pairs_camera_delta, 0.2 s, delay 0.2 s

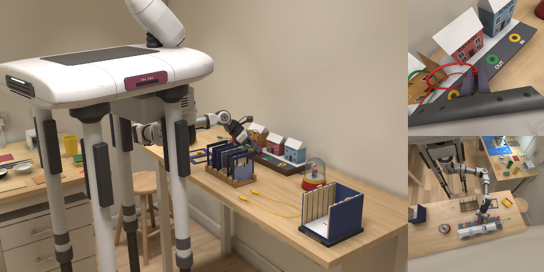R 248 61 2047, 75 63 20, -2 32 -95, 11. Base. Camera 787, -3 -94 -33

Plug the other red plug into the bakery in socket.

position x=+1 y=+13 z=+5 rotation rx=+0.0 ry=+0.0 rz=+0.1 grip=-11 | base forward=+0 left=+0 turn_left=+0.0
